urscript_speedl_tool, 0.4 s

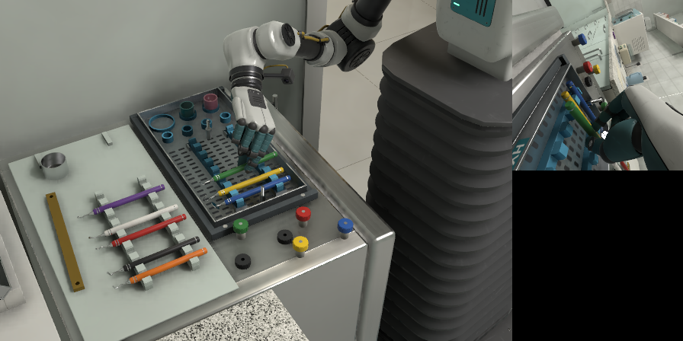R -31 855 979, -32 84 -44, 48 -26 -84, 0, tips 15 36 125, 16 57 125, 6 44 67, -10 41 60, -22 41 54. Base. Camera 901, -1 67 75, 100 1 0

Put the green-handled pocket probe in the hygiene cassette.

speedl(in_tool([-0.001, -0.001, 0.003, 0.00, 0.00, 0.00]), a=5)
rq_move(255)
set_thumb([0.000, 0.000, 0.000])
set_index([0.000, 0.000, 0.000])
set_middle([0.000, 0.000, 0.000])
set_ring([0.000, 0.000, 0.000])
set_little([0.000, 0.000, 0.000])
set_base([0.000, 0.000, 0.000])
